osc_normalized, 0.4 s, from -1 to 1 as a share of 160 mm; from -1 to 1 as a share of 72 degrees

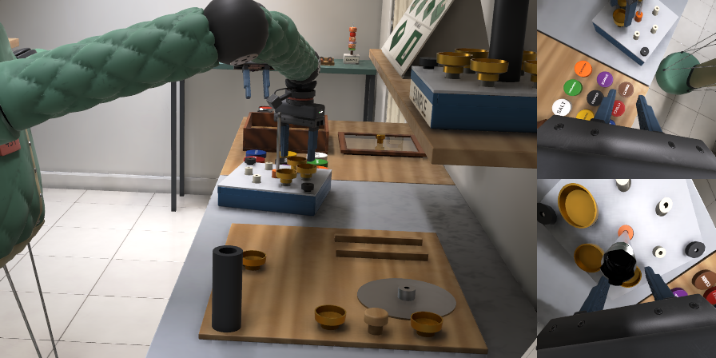R 685 377 97, 0 0 -100, -87 50 0, 62. L 571 599 197, 12 -47 -88, -97 -25 1, 37. Base. Camera 712 -1442 547, -5 96 -27, 100 6 3

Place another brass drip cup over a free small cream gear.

[0.206, -0.301, 0.244, -0.146, 0.071, 0.102, -0.13, 0.000, 0.000, 0.000, 0.000, 0.000, 0.000, 0.33, 0.000, 0.000, 0.000]
